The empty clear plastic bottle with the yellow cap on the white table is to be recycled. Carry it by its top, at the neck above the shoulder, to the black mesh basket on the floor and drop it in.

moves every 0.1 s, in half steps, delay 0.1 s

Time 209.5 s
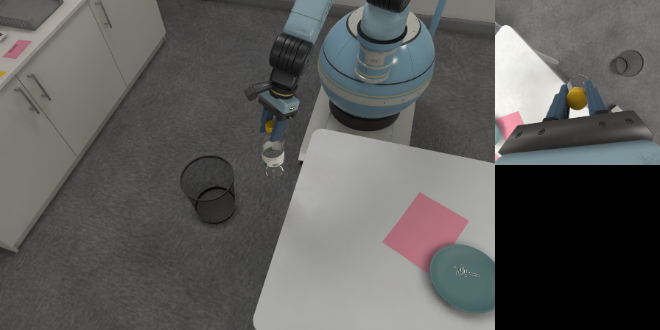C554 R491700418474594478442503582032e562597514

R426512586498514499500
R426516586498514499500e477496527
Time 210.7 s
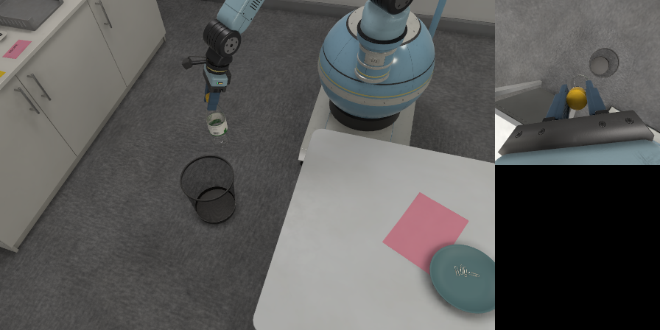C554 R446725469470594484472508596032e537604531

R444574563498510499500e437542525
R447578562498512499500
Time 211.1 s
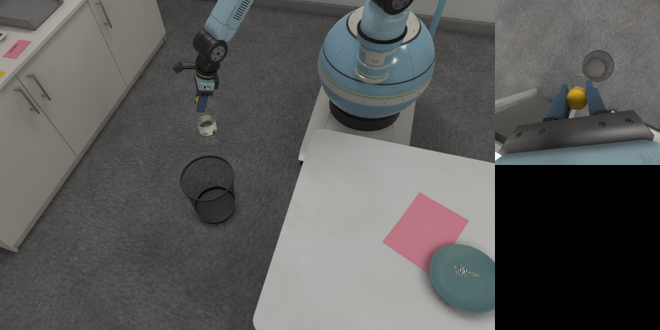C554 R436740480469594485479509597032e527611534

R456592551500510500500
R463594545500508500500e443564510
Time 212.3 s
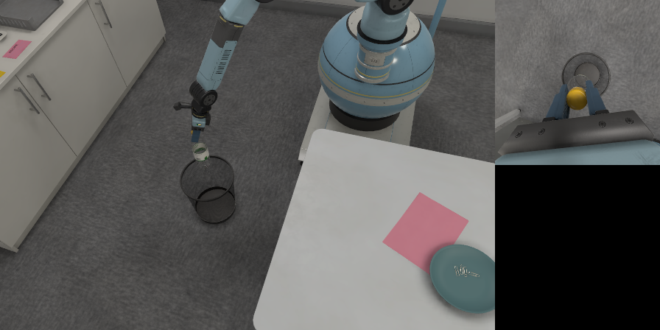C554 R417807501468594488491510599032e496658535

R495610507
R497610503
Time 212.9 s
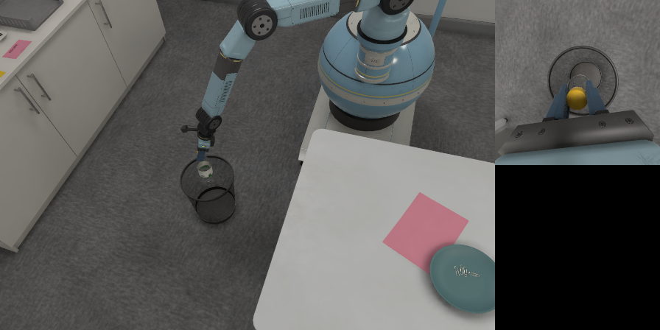C554 R416842502467594488492510599032e490691533

R500578500
R500566500
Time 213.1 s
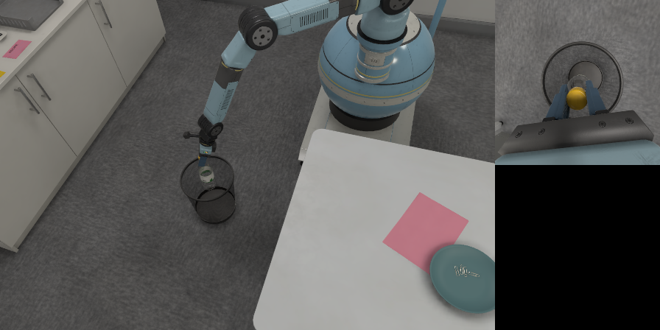C554 R416852502467594488493510599032e490701533

R501556503e507562494
R502544501
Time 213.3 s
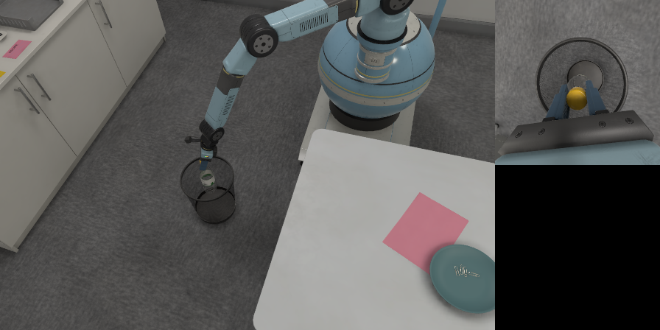C554 R416860503467594488493510599032e491712533

R500534500
R500516500
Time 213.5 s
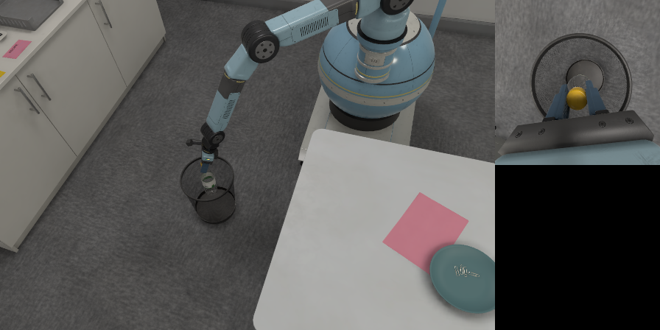C554 R416864503467594488493510599032e491714532

hold
hold
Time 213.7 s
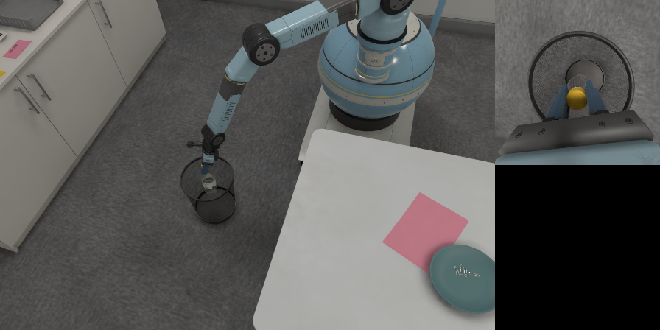C554 R416865502467594488493510599032e492717532

hold
hold
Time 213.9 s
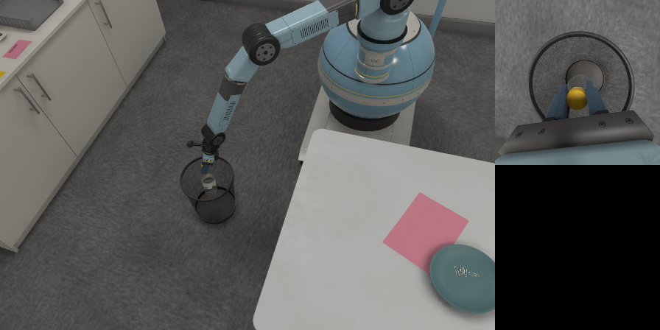C554 R416865502467594488493510599032e492717532

hold
R498498499
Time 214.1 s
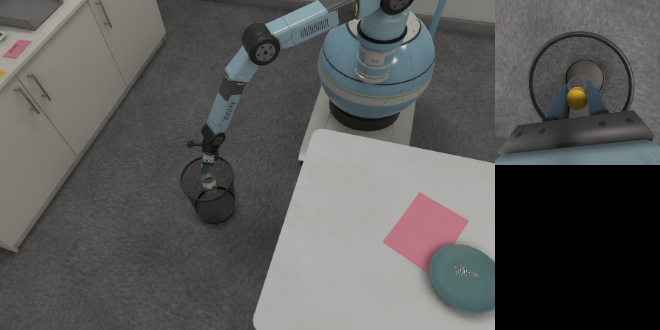C554 R416865502467594488493510599032e492717532

hold
hold
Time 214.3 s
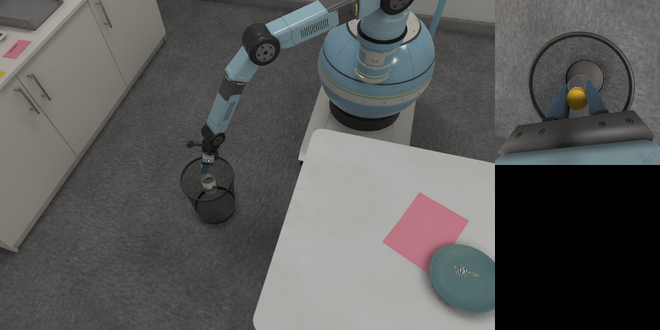C554 R416865502467594488493510599032e492717532

hold
R500496500500500500540
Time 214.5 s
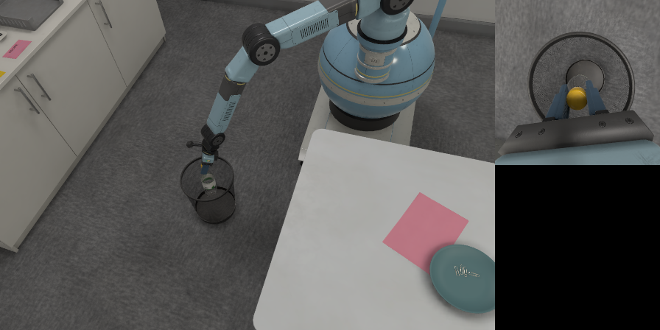C554 R416865502467594488493510599032e492717532

R500496500500500500540
R500496500500500500540
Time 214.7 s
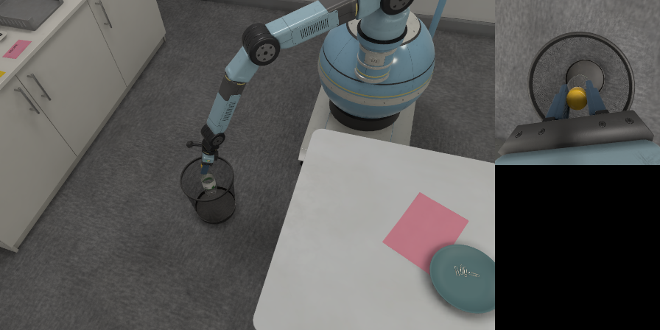C554 R416865502467594488493510599033e492717532

R500496500500500500540
R500496500500500500540
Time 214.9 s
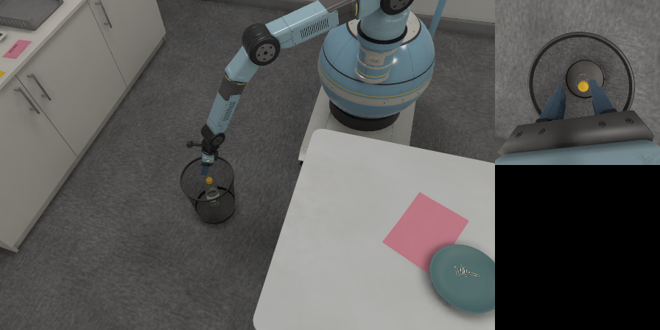C554 R416865502467594488493510599055e492717532

R500498500500500500538
hold
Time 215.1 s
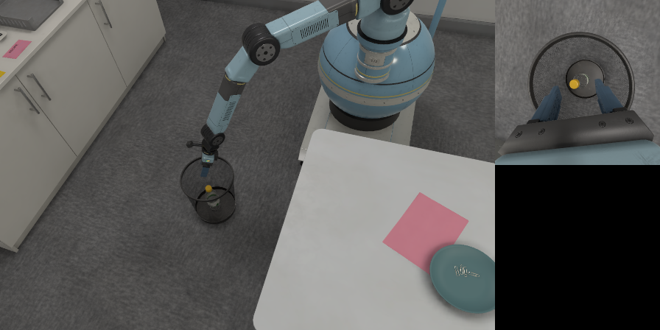C554 R416865502467594488493510599069e492717532

hold
hold
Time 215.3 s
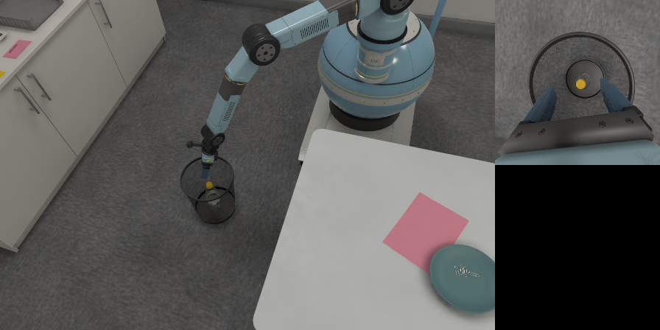C554 R416865502467594488493510599087e492717532

hold
R501496503
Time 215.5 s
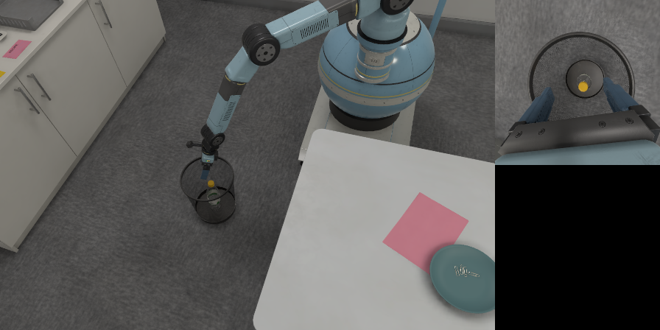C554 R416865502467594488493510599093e492717532

hold
R502484501
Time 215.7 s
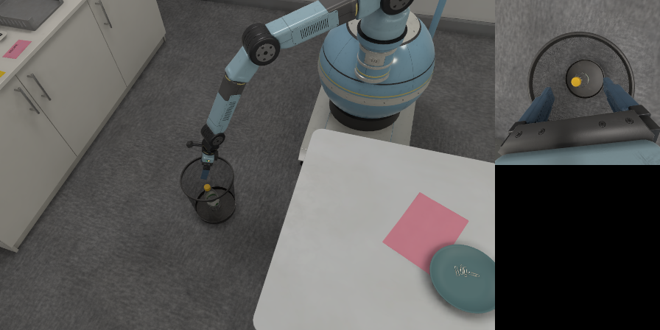C554 R416865502467594488493510599093e492717532

R504468500
R507446503
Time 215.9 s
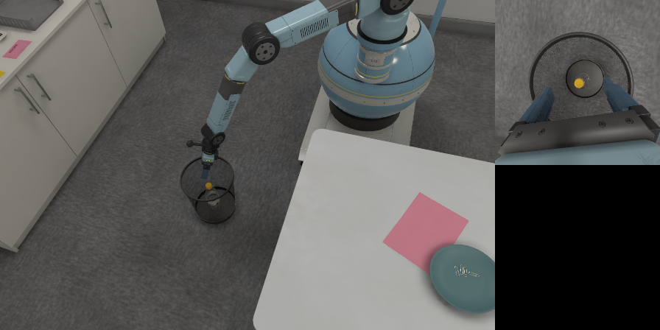C554 R416862502467594488492510599093e491713532

R511432505
R514414504
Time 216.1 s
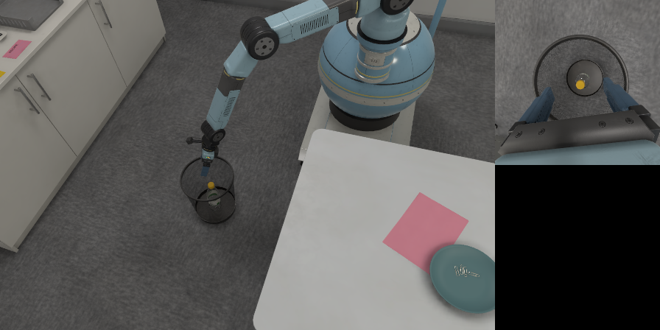C554 R417855503466593488493510599093e491705531

R515404505
R515404506
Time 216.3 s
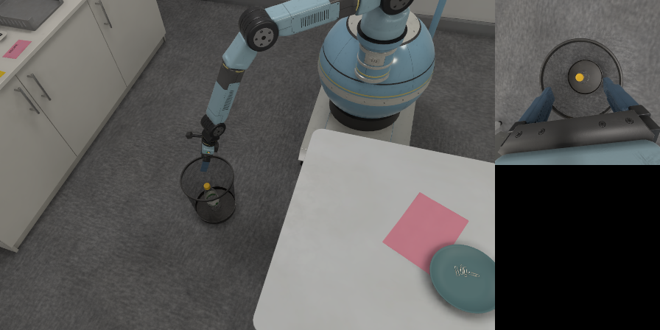C554 R419848503466593488493510599093e491700531

R513414506501500498500
R513430506
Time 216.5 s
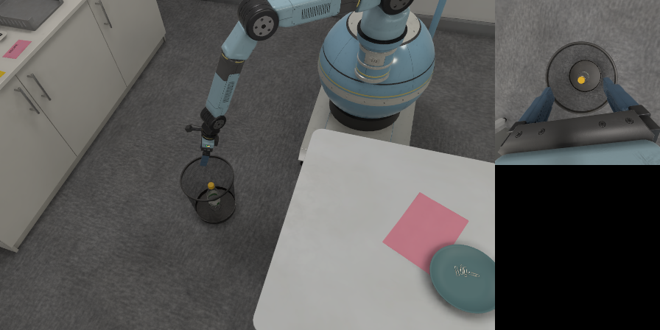C554 R420837504467593488493510599093e492685531

R509446504
R505466504
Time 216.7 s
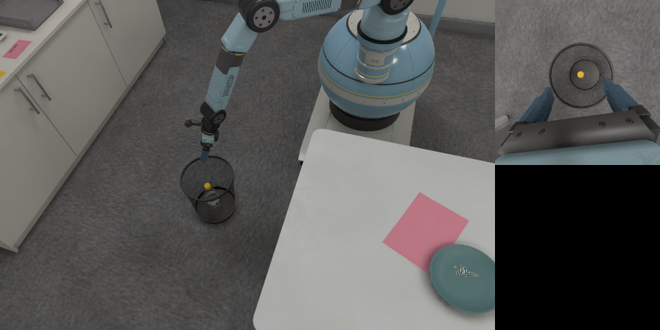C554 R421831504467594488493510599093e492679531

R502484501
R500494500
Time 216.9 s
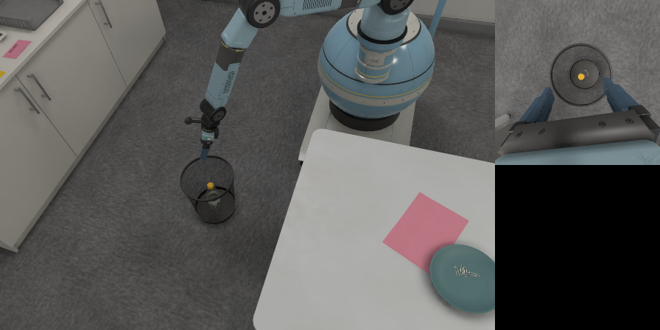C554 R422829504467594488493510599093e492677532

R500496500
hold
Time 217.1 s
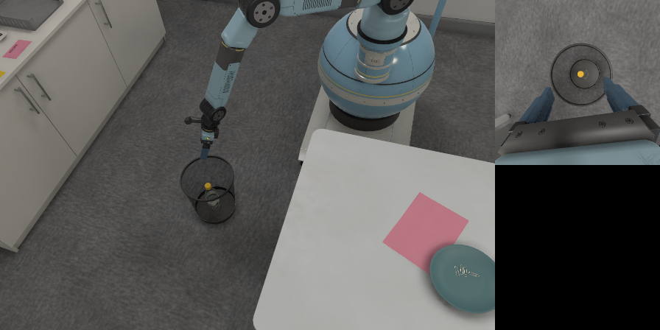C554 R422829504467594488493510599093e492677531

hold
hold
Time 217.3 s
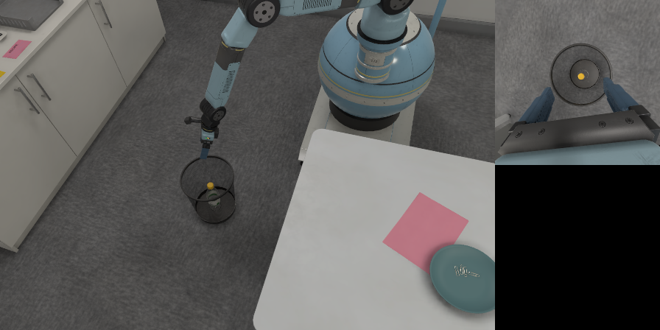C554 R422829504467594488493510599093e492677532

hold
hold
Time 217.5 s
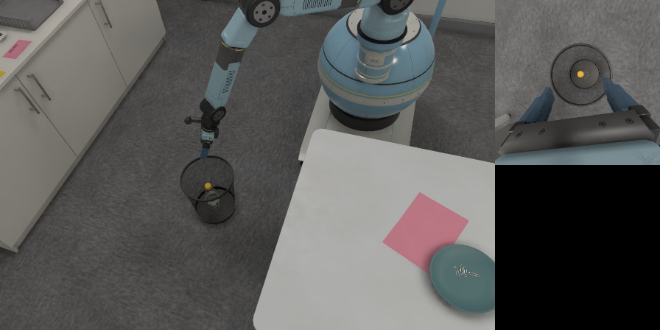C554 R422829504467594488493510599093e492677532

hold
hold
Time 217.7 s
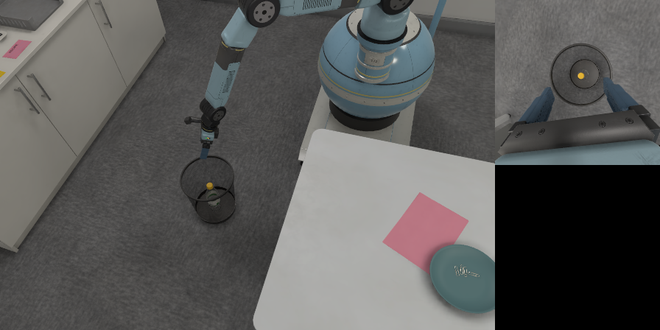C554 R422829504467594488493510599093e492677532

hold
hold
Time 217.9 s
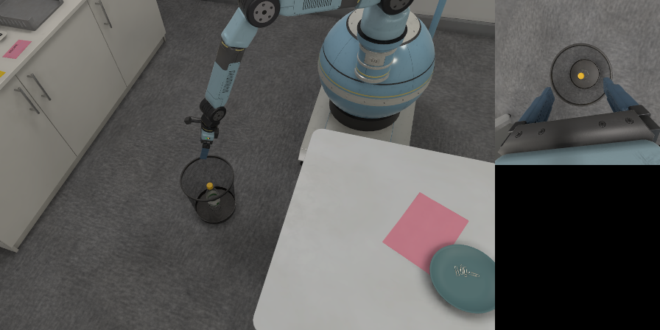C554 R422829504467594488493510599093e492677532

hold
hold
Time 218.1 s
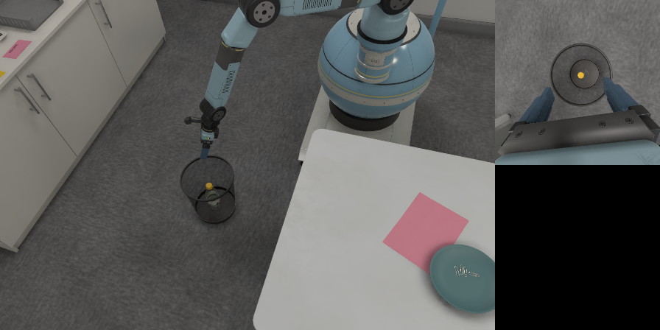C554 R422829504467594488493510599093e492677532

hold
hold
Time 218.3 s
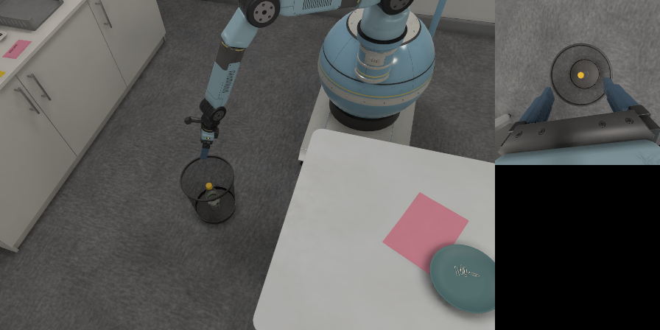C554 R422829504467594488493510599093e492677532

hold
hold
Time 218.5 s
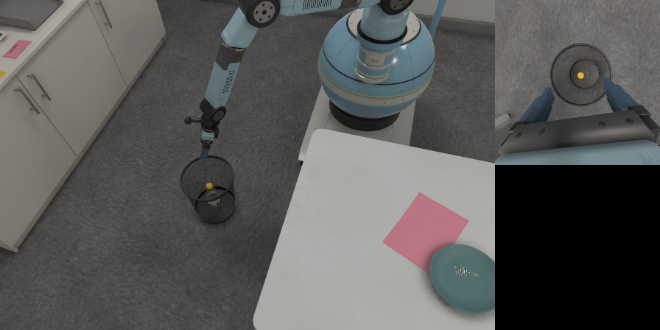C554 R422829504467594488493510599093e492677532

hold
hold
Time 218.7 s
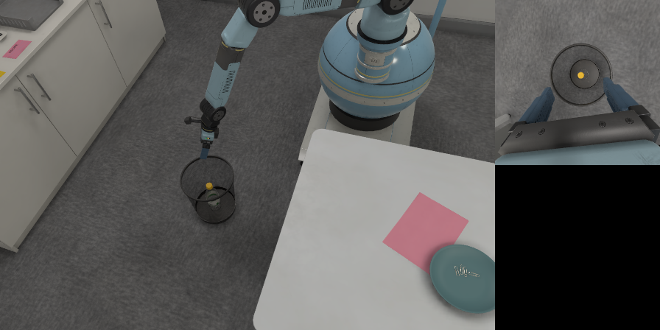C554 R422829504467594488493510599093e492677532

done
